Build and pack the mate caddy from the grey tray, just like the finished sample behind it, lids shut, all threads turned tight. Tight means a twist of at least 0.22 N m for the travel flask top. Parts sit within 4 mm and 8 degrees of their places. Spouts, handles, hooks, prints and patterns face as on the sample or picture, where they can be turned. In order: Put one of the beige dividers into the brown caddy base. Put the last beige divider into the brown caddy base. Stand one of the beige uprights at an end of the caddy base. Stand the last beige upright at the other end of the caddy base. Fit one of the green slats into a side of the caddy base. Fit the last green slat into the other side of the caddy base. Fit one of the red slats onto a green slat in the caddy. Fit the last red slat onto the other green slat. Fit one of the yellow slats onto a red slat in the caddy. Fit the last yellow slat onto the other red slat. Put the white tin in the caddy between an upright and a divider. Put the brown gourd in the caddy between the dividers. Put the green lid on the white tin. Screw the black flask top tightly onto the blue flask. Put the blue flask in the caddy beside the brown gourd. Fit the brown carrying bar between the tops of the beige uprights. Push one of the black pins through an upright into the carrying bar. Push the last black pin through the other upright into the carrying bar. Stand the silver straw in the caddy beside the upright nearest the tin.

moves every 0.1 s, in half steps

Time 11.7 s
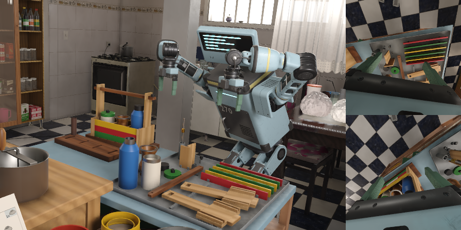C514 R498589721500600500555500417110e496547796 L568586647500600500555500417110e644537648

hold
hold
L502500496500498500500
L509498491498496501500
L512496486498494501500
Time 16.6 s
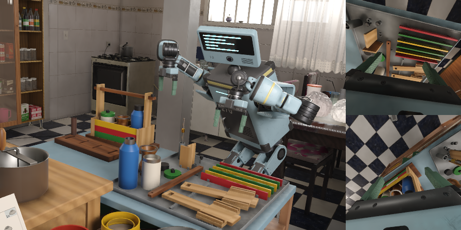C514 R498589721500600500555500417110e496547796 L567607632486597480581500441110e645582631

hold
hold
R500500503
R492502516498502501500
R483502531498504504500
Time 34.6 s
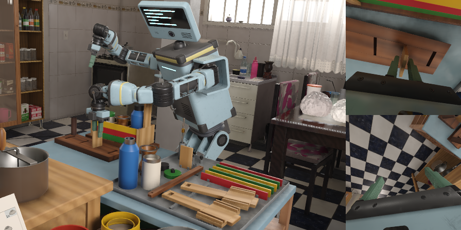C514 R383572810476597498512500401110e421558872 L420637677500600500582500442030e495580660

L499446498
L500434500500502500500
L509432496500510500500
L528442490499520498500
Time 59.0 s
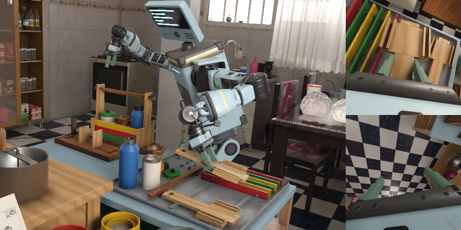C514 R409572823477597504485501401110e462558873 L547629581548584475457498410050e589558620

L435456578508504519500e508510504
L430460578508504519500e499510498
L426462579508504519500e487500492
L423464578509504520500e474494487
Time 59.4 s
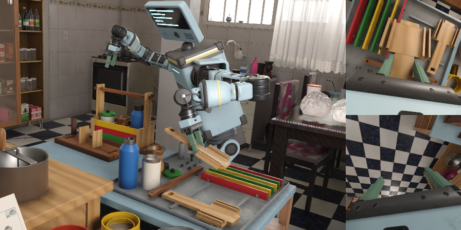C514 R409572823477597504485501401110e461558873 L533620598534592479454496411050e590559620

L420466578509504520500
L419468576508502519500
L418470575508502519500
L416470576508504519500
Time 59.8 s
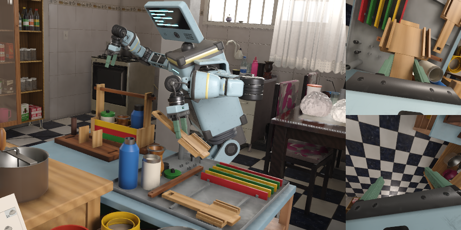C514 R409572823476597504485500401110e461558873 L516612614520597483453495412050e582559616

L416470576510504518500
L414472575510504518500
L412472574510504518500
L414472573508504519500
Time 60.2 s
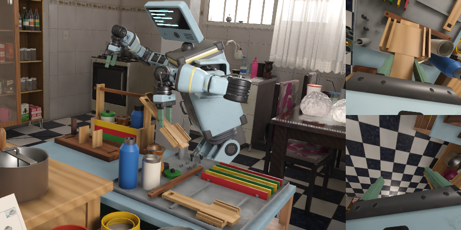C514 R409572823477597504485501401110e461558873 L498606630507599489451494413050e566561611

L414474573508504519500
L413474571510504518500
L412474569510504518500e411496494
L412476569510504518500e414490499
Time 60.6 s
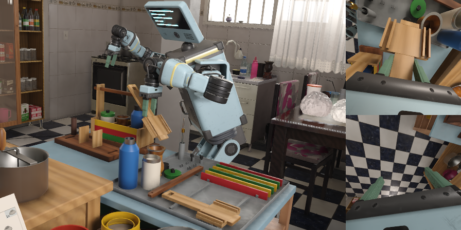C514 R409572823477597504485501401110e461558873 L479600646493600496449493414050e547561608

L412476569508504519500e411492506
L412478567507504517500e414494509
L412478567509504516500
L410480566510504518500
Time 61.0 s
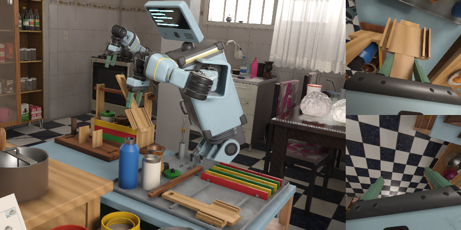C514 R409572823476597504485501401110e461558873 L460595661481598502448492415050e527559611

L408482564510504518500
L408484564510504518500
L408486564510504518500
L407490563510504518500e431500534
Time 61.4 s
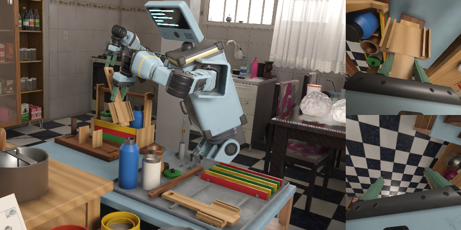C514 R409572823477597504485501401110e461558873 L440592675469594510446491416050e510560617

L406492561510504518500e435502536
L405494559510504518500e437506539
L404500558510504518500e439510543
L403506556510504518500e443516545
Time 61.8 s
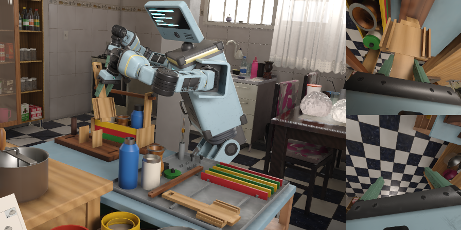C514 R409572823476597504485501401110e461558873 L419591689458589519445491417050e495561626

L403512553511504519500e449520543
L404520551511504519500
L406530547511504519500
L409542542512504521500
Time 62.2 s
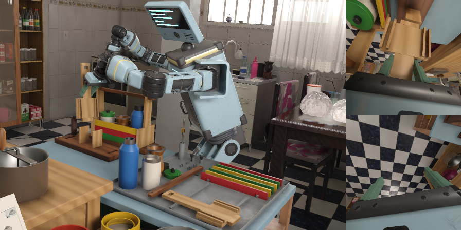C514 R409572823476597504485501401110e461558873 L398595700447580527443491418050e484566636

L419556535512504521500
L437566525513504518500
L455568517511504516500
L476562507509502513500e505540507
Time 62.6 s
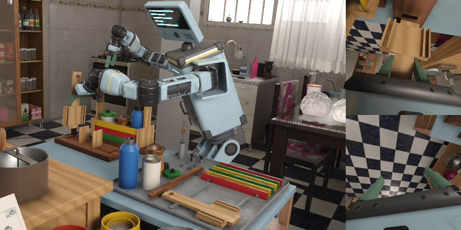C514 R408572823477597504485500401110e461558873 L383608707438570536442491419050e480578643

L491550501505502511500
L499528498
L502512499501500502500
hold
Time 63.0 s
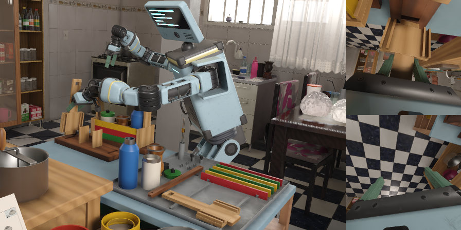C514 R409572823477597504486500401110e461558873 L382615708435565539442490419050e481582643

hold
L500510497
L499518498
L500518500
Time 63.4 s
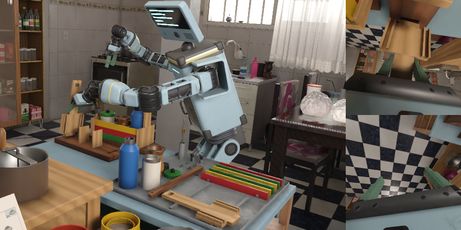C514 R409572823477597504486500401110e461558873 L382617707435565539442490419050e482583643

L500510500
L500506500
L502504499
L503504498
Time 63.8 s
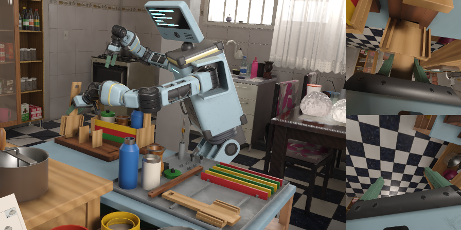C514 R409572823477597504485500401110e461558873 L382619707435566539442490419050e482584644

L505502497
hold
L501502502498498497500
L500502510495498493500
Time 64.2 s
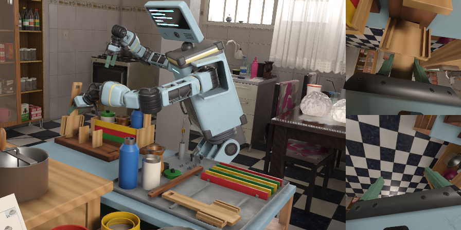C514 R409572823477597504485500401110e461558873 L382619707434565539442490419050e482584643

L498502514493500490500
L495504513498500490500
L496506508505500489500
L498506504506500491500
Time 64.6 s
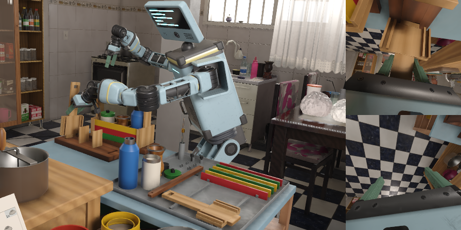C514 R409572823477597504485500401110e461558873 L381620709437569536442489419050e479583647

L498508501505500494500
L501512502
L501516502505500497500
L501518502
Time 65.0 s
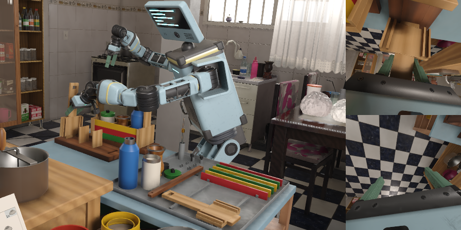C514 R409572823476597504486500401110e461558873 L380621708439570537442492419050e479583647

L501518502
L501516504
L501514504
hold
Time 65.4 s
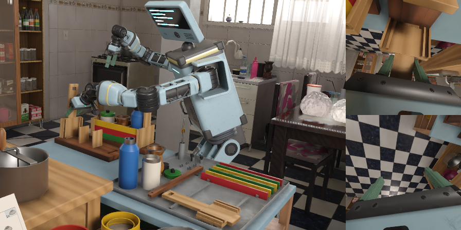C514 R409572823477597504486500401110e461558873 L380622708439570537442493419050e479584647

hold
L497510495507502493500
L493512490512502489500
L494518492509500491500
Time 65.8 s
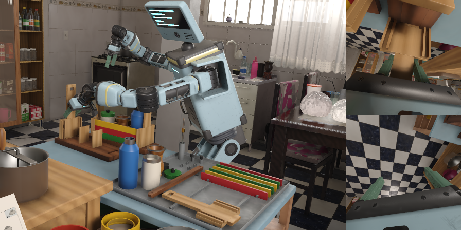C514 R409572823477597504485500401110e461558873 L379622707441570541442498419050e479584648

L498524497
L502528499499500496500
L502528499
hold
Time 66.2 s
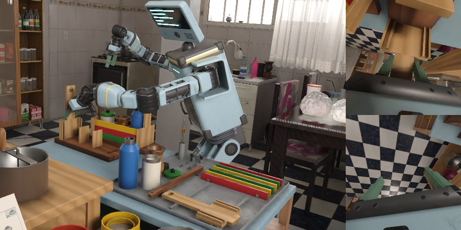C514 R409572824476597504485500401110e461558873 L378624706442570541442500419050e479585648

hold
L502516499
L500506500499500498500
L500504500
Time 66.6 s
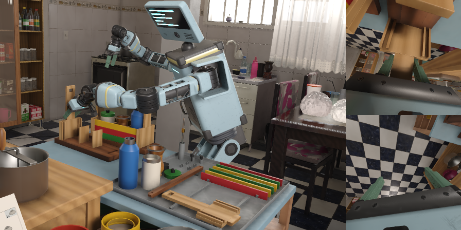C514 R409572823477597504485500401110e461558873 L378624706442570541442500419050e479585648

hold
hold
hold
L500504500500500500517
hold
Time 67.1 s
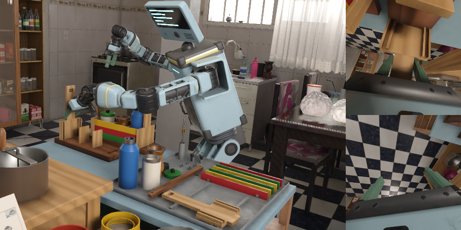C514 R409572823476597504485500401110e461558873 L378624706442570541442500419060e479585648

hold
L500500500
hold
hold
L508490494500500500507e504488488
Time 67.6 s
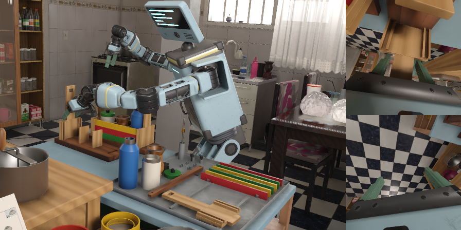C514 R409572823476597504486500401110e461558873 L378624706442570541442500419067e479585648

L518476487
L528462478
L539460472
L557466470495500493500
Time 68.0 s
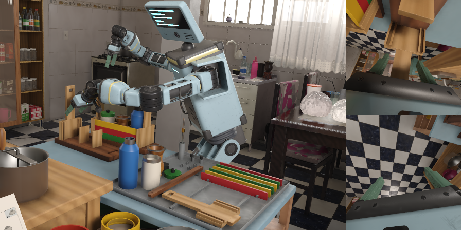C514 R409572823477597504486500401110e461558873 L386616701442571541442500419074e483582641

L573478468492500486500
L584488460490500482500
L594496453487502482500e549474448
L597500447486502480500e552472449
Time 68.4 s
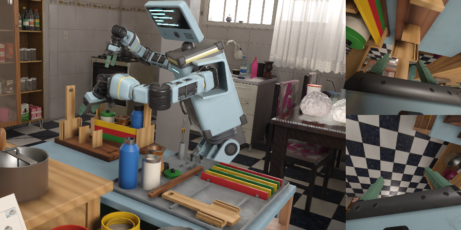C514 R409572823476597504486500401110e462558873 L405614692452581534442500419074e493577630

L595502443486500480500e554474452
L592506440488500479500
L590500437487502482500
L588500433487502482500
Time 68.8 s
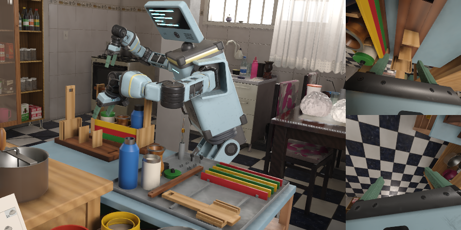C514 R409572823477597504486500401110e461558873 L425614679463589526442500419074e506572620

L587500432487500482500
L585500430487500482500
L584500429487500482500
L582500425489500481500
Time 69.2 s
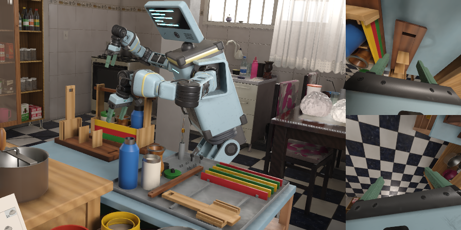C514 R409572823477597504486500401110e461558873 L444614663475595518442500419074e520569613

L581500424489502481500
L580500422487502482500
L579498420487500482500
L576498420487500482500
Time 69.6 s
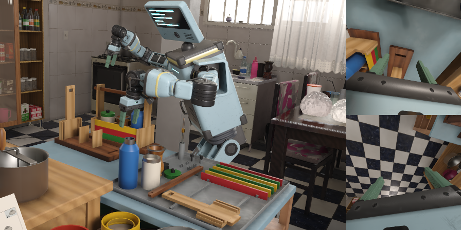C514 R409572823477597504486500401110e461558873 L461614646488599509442500419074e536566609

L576498420489500484500
L575500418489500484500
L573500417487500482500
L571500416487500482500
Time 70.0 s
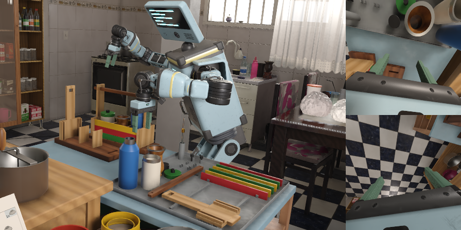C514 R409572823477597504486500401110e461558873 L475614631498600502441501419074e550564608

L571500416487500482500
L569502415487500482500
L567502414487500485500
L564502411487500485500
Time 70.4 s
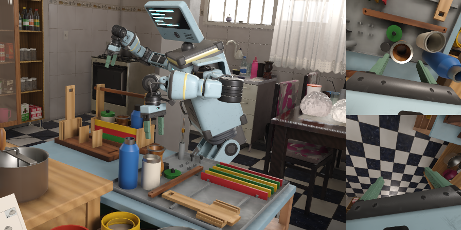C514 R409572823477597504486500401110e461558873 L491614612511599493441501419074e561561610

L564504411487500482500
L563508409487500482500e528500505
L560510409486500483500e525504504
L559512410486500483500
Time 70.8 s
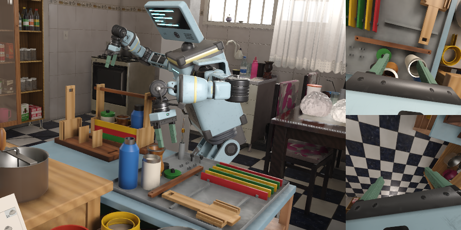C514 R409572823476597504486500401110e461558873 L506616590525595483441500419074e568561611

L556516409487500482500
L555522408487502482500
L549526407486502483500
L546532409486500483500
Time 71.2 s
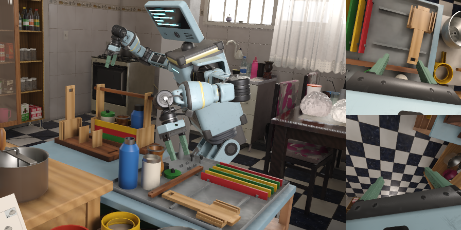C514 R409572823477597504486500401110e462558873 L518621569537589474441501419074e569560611

L543540411487500482500
L538550415486502480500
L531560419485502482500
L527570430485502482500
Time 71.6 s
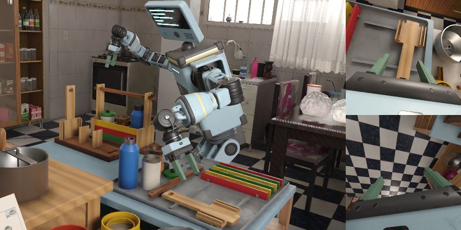C514 R409572823476597504486500401110e462558873 L525631553548581467441501419074e562563610

L523574442485502482500
L517564461487502485500
L512550479490500490500
L504530492494500495500
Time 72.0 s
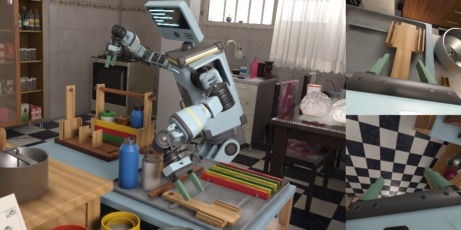C514 R409572823477597504486500401110e462558873 L530645544557571460442501419074e552569609

hold
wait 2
L500500500
hold
L505506497
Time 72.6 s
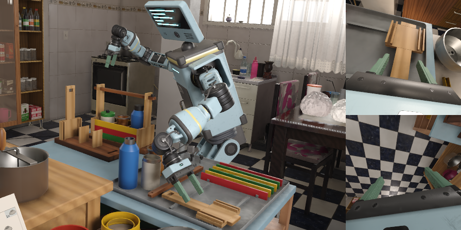C514 R409572823477597504485500401110e462558873 L530645544557571459441501419074e551570609

L511514492
L518522487
L521526485501500502500
L521526485
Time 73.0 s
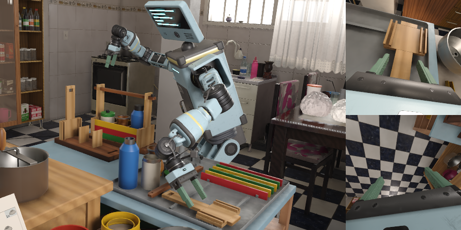C514 R409572823477597504486500401110e462558873 L533649542557571459441501419074e551571609

L520522486
L515518490
L510514490
hold
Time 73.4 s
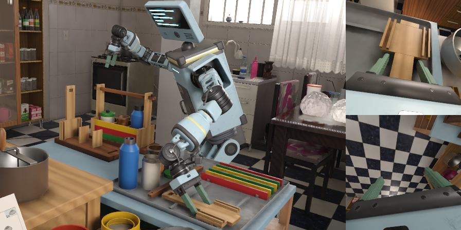C514 R409572823477597504486500401110e462558873 L536653539557572459441500419074e549573609

hold
hold
hold
L500500500500500500460
L500500500500500500460
